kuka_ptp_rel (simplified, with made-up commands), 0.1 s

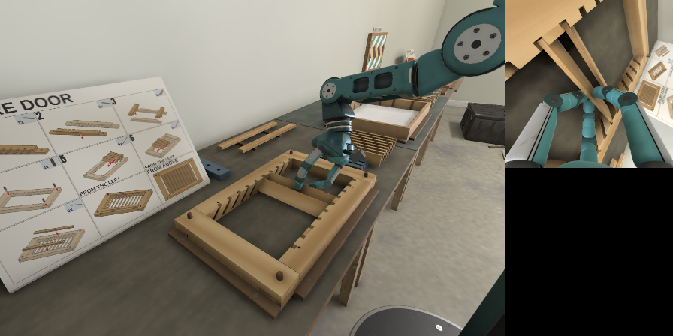R joints 40 18 55 18 -97 -45, 442 -128 26, 56 43 -71, 83 -25 50, 5, tips 0 -9 152, 14 8 153, -7 4 152. Torso joints 835. Base. Camera 475 394 357, 15 -86 -48, -99 -16 -2

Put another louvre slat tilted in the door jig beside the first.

PTP_REL {A1 0.09, A2 0.13, A3 -0.33, A4 0.14, A5 0.15, A6 -0.15}
GRIP(8.4)
SET_thumb({thumb_x 0.0, thumb_y -1.2, thumb_z 0.5})
SET_index({index_x 1.0, index_y 0.3, index_z 0.5})
